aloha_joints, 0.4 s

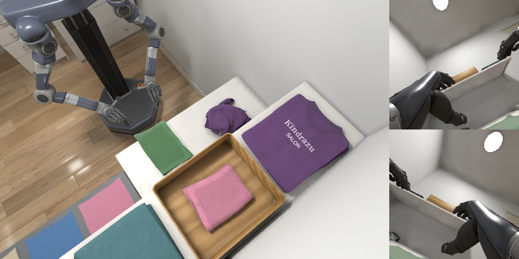R joints 71 30 -130 75 -124 -71 151, 493 -94 117, 96 26 -9, 9 1 100, 79, tips 15 0 125, 22 93 126, 4 94 126, -13 95 122, -27 94 107. L joints 76 27 -130 75 -129 -69 153, 493 94 116, 96 -26 -9, -9 1 -100, 80, tips 15 1 125, 21 -94 126, 4 -94 126, -13 -95 122, -28 -94 107. Torso joints 560. Base. Camera 1132 -93 1286, -30 22 -93, 59 81 0
[1.327, 0.466, -2.264, 1.310, -2.254, -1.198, 2.678, 0.83, 0.015, 0.001, 0.125, 0.021, -0.094, 0.126, 0.004, -0.094, 0.126, -0.013, -0.095, 0.122, -0.028, -0.094, 0.107, 1.243, 0.519, -2.272, 1.316, -2.161, -1.246, 2.638, 0.82, 0.015, 0.000, 0.125, 0.022, 0.093, 0.126, 0.004, 0.094, 0.126, -0.013, 0.095, 0.122, -0.027, 0.094, 0.107, 0.560, 0.000, 0.000, 0.000]

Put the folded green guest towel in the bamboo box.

[1.337, 0.474, -2.272, 1.335, -2.247, -1.185, 2.666, 0.83, 0.015, 0.000, 0.125, 0.021, -0.093, 0.126, 0.004, -0.094, 0.126, -0.013, -0.094, 0.122, -0.028, -0.095, 0.107, 1.255, 0.528, -2.280, 1.340, -2.155, -1.236, 2.628, 0.82, 0.015, 0.000, 0.125, 0.021, 0.094, 0.126, 0.004, 0.094, 0.126, -0.013, 0.094, 0.122, -0.027, 0.095, 0.107, 0.515, 0.000, 0.000, 0.000]
